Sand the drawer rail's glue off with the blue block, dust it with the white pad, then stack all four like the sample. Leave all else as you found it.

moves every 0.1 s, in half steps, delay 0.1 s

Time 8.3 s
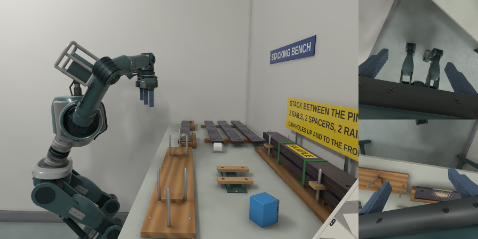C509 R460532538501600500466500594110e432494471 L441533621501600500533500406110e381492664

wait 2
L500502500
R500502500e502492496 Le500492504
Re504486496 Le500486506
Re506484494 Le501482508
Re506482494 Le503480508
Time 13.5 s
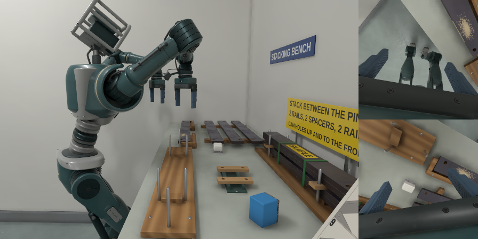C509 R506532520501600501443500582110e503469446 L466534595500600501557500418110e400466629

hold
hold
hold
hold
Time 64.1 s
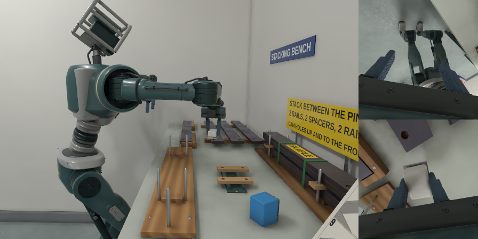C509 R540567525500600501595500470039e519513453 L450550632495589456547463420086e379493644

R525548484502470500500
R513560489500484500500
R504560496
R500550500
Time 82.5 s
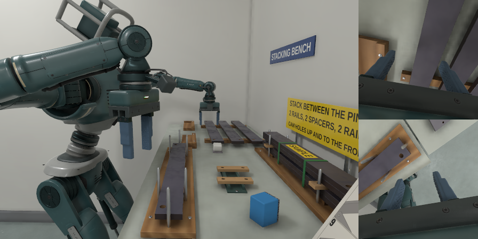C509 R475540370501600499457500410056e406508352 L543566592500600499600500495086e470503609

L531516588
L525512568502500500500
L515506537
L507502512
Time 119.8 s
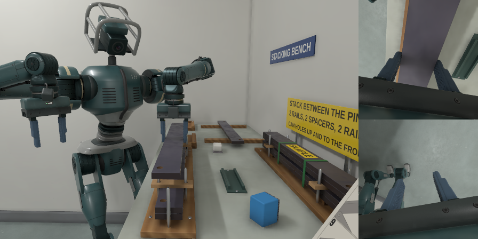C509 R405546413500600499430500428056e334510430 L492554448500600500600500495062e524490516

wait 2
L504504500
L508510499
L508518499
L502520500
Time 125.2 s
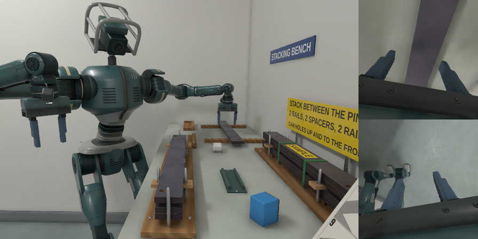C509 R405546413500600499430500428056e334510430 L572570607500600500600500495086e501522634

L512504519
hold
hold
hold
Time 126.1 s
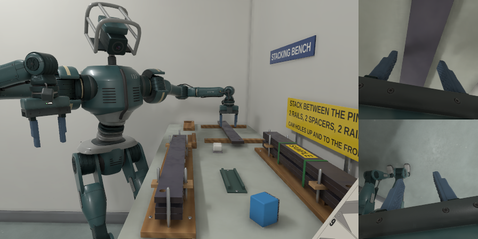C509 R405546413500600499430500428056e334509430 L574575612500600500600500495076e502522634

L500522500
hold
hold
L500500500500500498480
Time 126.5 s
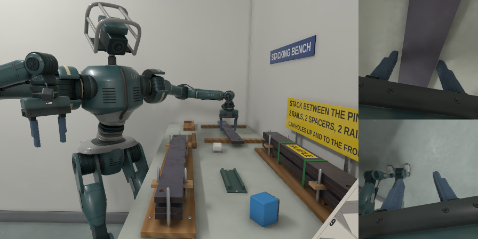C509 R405546413500600499430500428056e334509430 L575580612500600500600500495076e502522633

hold
hold
hold
hold
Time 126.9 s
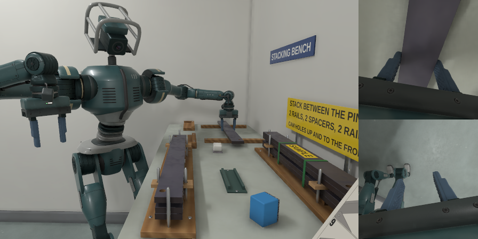C509 R405546413500600499430500428056e334509430 L575580612501600500600499495062e502522634

hold
L500472498500500500490e500502500
L496446496500504500500e496498502
L483440489500518500500e490500505
L469450484500530502500
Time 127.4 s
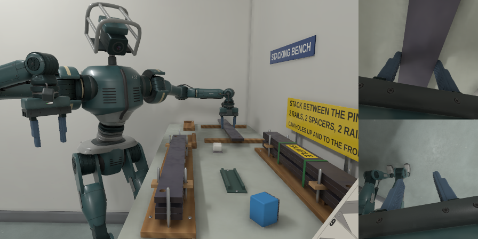C509 R405546413500600499430500428056e334510430 L574575611501600500600499494062e502522634

L462468481500536502500
L462482481500538500500
L462486481500538500500
L462486481498536500500e479504508
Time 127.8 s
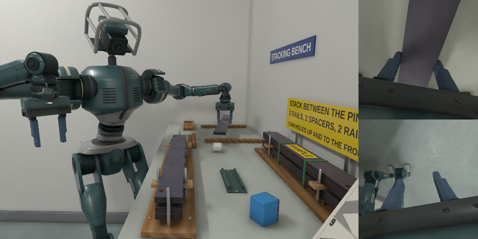C509 R405546413500600499430500428056e334510430 L567568608501600500595499469062e497522636

L460488481498536502500e477506508
L462488481500536502500e477492510
L462486481500536500500e475476512
L460486481500536500500
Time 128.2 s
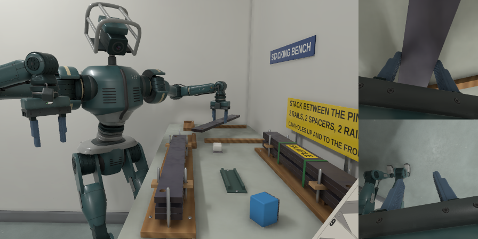C509 R405546413500600499430500428056e334510430 L559566604501600500582500443062e492521638

L460486481500538500500
L462486481500538502500
L462486481500536502500e481480508
L460486481500536500500e477476508
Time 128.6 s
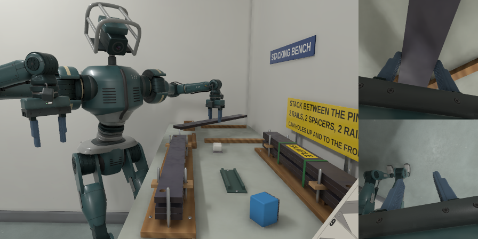C509 R405546413500600499430500428056e334510430 L551563600501600500563500422062e487518640

L462486479500538500500
L464486475498536502500
L468486470498536502500
L471486466500536500500
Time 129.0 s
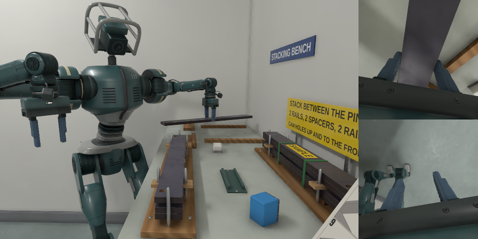C509 R405546413500600499430500428056e334509430 L542561595500600500538500408062e483515641

L475484460500538500500e516504495
L480482453500538500500e522502496
L486482445500536500500e532478496
L487482439500536502500e545470490
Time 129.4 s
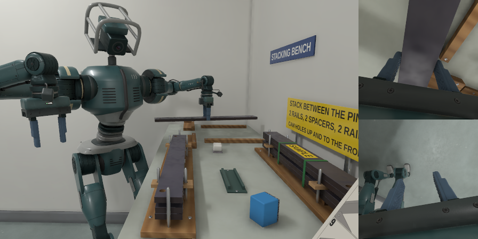C509 R405546413500600499430500428056e334510430 L537558587501600500511500401062e485515640

L493480430500538502500
L496480426500538500500
L498482424498536500500
L498482422498538500500
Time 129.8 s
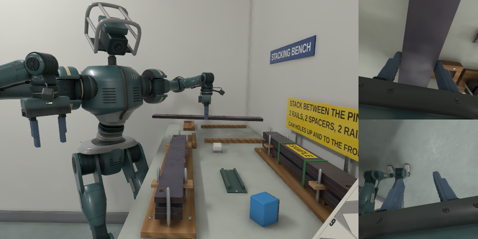C509 R405546413500600499430500428056e334510430 L535554573500600501483501401062e498510637

L498484422500538500500
L498488422500538500500
L500492422500536500500
L498494422498536500500
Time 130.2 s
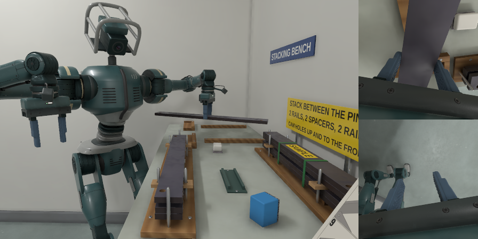C509 R405546413500600499430500428056e334510430 L535551556500600500456500410062e515509627

L496496422498538500500
L494498420500538500500
L489498411500538500500
L481498403498536500500
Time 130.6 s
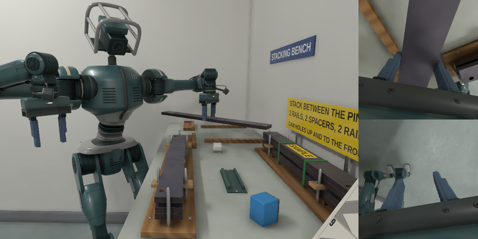C509 R405546413500600499430500428056e334510430 L534551539500600500432500427062e529509612

Re500502500 L470498398498534500500e554494398
L462498399500532500500e546490390
L456498399500530500500e537488387
L452498399498528500500
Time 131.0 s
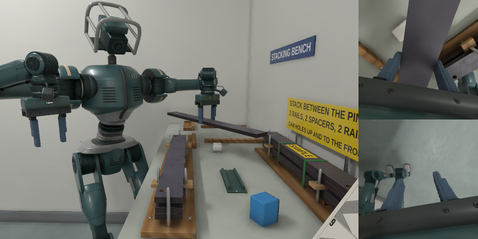C509 R405546413500600499430500428056e334510430 L528551517500600501416500446062e541508590

L450496400498526500500
L450498402498524500500
L448498402498522500500
L448498402498524500500
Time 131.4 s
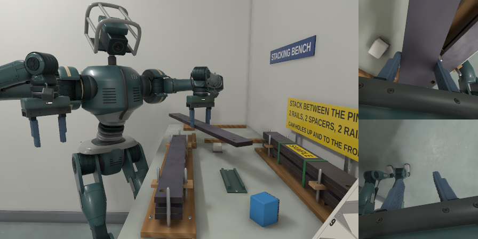C509 R405546413500600499430500428056e334511430 L518551496500600501407500464062e545507565

L448498402498524500500
L450500402498524500500
L450498402498524500500e464488396
L450498402498524498500
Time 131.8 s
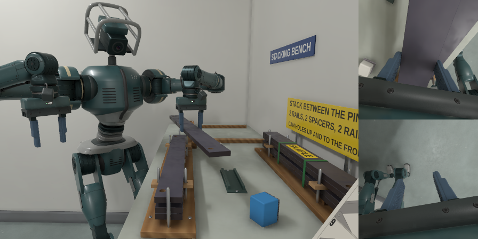C509 R405546413500600499430500428056e334510430 L507551475499600501402500481062e542507541

L452498401498522498500
L455500405498522500500
L462508427498518500500
L476516452498512500500
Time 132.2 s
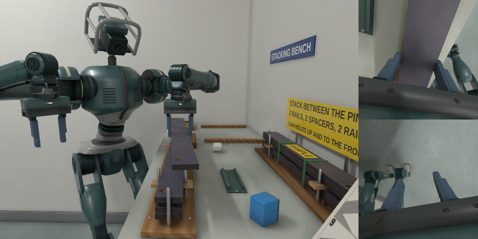C509 R405546413500600499430500428056e334511430 L496551454500600501400500499062e531506520

L490512475
hold
L500498500500500500500
hold
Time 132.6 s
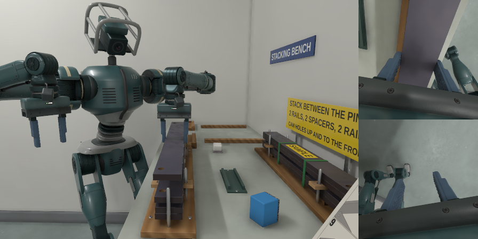C509 R405546413500600499430500428056e334511430 L493553447500600500400500504062e527507514

hold
L504504502498500500500
L506512504498502500500
L506518504
L502520502
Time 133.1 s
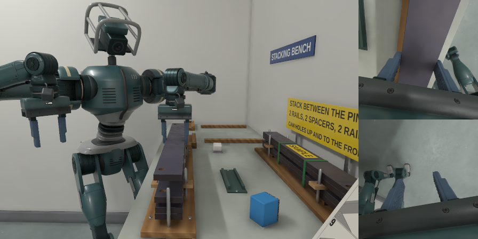C509 R405546413500600499430500428056e334511430 L493555448500600499400500505062e527508515

L500520500
L500518500
L500518502
L500518502
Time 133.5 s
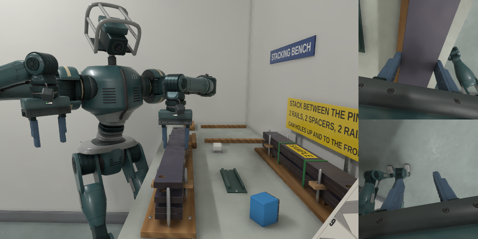C509 R405546413500600499430500428056e334511430 L494560448500600499400500505062e528510515

L500518500
L500516500
L500510500
hold
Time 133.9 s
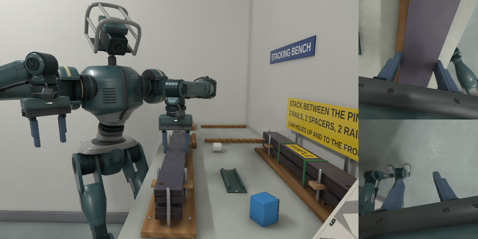C509 R405546413500600499430500428056e334511430 L494564448500600499400500505062e528512516

hold
L500502500500500500511
hold
hold
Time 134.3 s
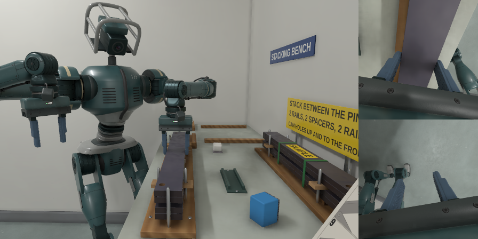C509 R405546413500600499430500428056e334511430 L494564448500600499400500505068e528512516

hold
L498486500500500500513
L500462500
L492434501
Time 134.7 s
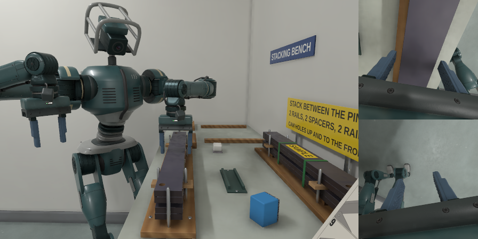C509 R405546413500600499430500428056e334511430 L494562448500600499400500505085e528512516

L482416501
L458418501
L432432501
L412452503
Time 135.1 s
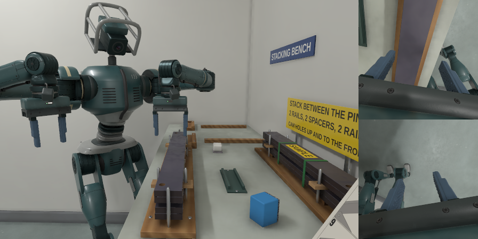C509 R405546413500600499430500428056e334511430 L487546448500600499400500505086e526504514

L402466504
L408476505
L426482504
L450488502
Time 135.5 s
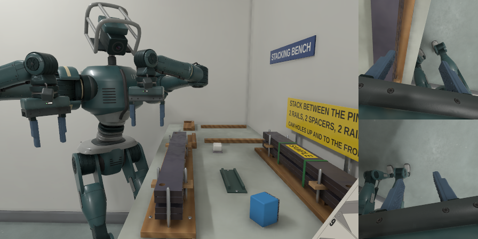C509 R405546413500600499430500428056e334511430 L468539449500600499400500506086e517499506

L478494502
hold
L502500500
hold
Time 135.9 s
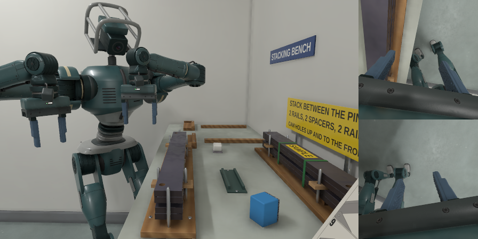C509 R405546413500600499430500428056e334511430 L463538449500600499400500505086e514498504

hold
hold
hold
hold
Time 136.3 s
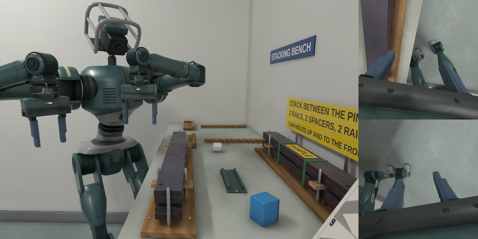C509 R405546413500600499430500428056e334511430 L463538449500600499400500506086e514498504

hold
hold
hold
hold
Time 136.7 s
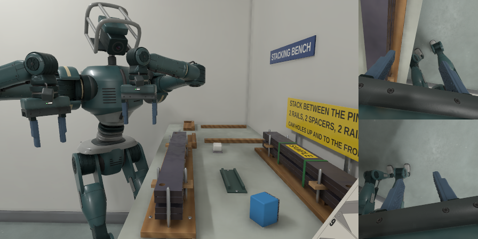C509 R405546413500600499430500428056e334511430 L463538449500600499400500506086e514498504

done
